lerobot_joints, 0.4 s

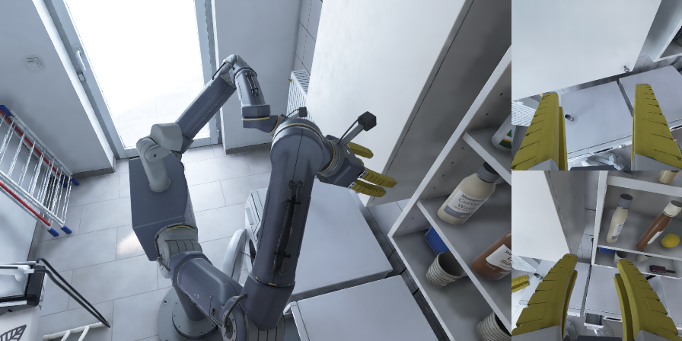R joints 154 51 -90 86 -124 117 -4, 503 -381 844, 84 2 -54, 2 -100 0, 65. L joints 129 15 -81 108 -138 107 50, 541 -65 625, 81 -19 -56, -23 -97 0, 110. Camera 114 -728 1343, 21 63 -74, 95 -30 2
{"right_j1.pos": 154.2, "right_j2.pos": 50.5, "right_j3.pos": -90.1, "right_j4.pos": 86.3, "right_j5.pos": -124.3, "right_j6.pos": 116.9, "right_j7.pos": -3.9, "right_grip.pos": 59, "left_j1.pos": 129.2, "left_j2.pos": 15.1, "left_j3.pos": -80.9, "left_j4.pos": 108.5, "left_j5.pos": -137.7, "left_j6.pos": 106.7, "left_j7.pos": 49.6, "left_grip.pos": 100}

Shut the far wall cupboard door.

{"done": true}
